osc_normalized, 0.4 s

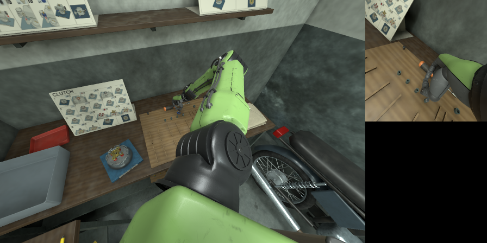R 366 -606 99, 5 14 -99, 90 -44 -2, 2, tips 18 34 106, 19 56 108, 7 45 63, -10 43 56. Base. Head -66 52. Camera 81 -69 732, 25 -56 -79, -91 -41 0

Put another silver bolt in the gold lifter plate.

[-0.018, 0.006, 0.186, -0.014, -0.002, -0.013, 0.99, 0.000, 0.000, 0.000, 0.000, 0.000, 0.000, 0.000, 0.000, 0.000, 0.000, 0.000, 0.000, 0.000, 0.000, 0.000, 0.000, 0.000]
